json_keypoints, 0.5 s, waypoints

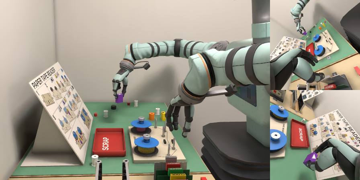R 497 -280 139, 1 -1 -100, 71 70 0, 14, tips 13 21 104, 12 58 105, 5 38 53. L 353 171 172, 0 0 -100, -35 94 0, 33, tips 13 -17 104, 18 -62 105, 3 -62 105. Base. Camera 530 802 438, -9 -97 -25, -100 8 3
{"right": {"points": [495.8, -278.5, 259.3, 484.4, -292.0, 139.4, 509.1, -267.8, 139.3], "thumb": [12.7, 20.9, 104.4], "index": [12.1, 58.4, 105.0], "middle": [5.3, 37.6, 52.7]}, "left": {"points": [352.5, 170.8, 292.1, 343.6, 195.6, 172.0, 362.0, 145.9, 172.1], "thumb": [13.1, -16.7, 104.3], "index": [18.0, -62.3, 105.3], "middle": [3.2, -62.5, 105.3]}, "base": [0.0, 0.0, 0.000]}

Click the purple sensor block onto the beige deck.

{"right": {"points": [368.0, -138.7, 234.9, 364.8, -148.4, 114.9, 370.7, -128.7, 115.0], "thumb": [13.6, 32.9, 101.6], "index": [13.8, 47.0, 102.3], "middle": [5.3, 37.6, 52.6]}, "left": {"points": [351.9, 170.7, 292.3, 343.2, 195.5, 172.2, 361.6, 145.8, 172.3], "thumb": [13.2, -16.6, 104.3], "index": [18.0, -62.4, 105.2], "middle": [3.3, -62.6, 105.3]}, "base": [0.0, -0.2, 0.000]}
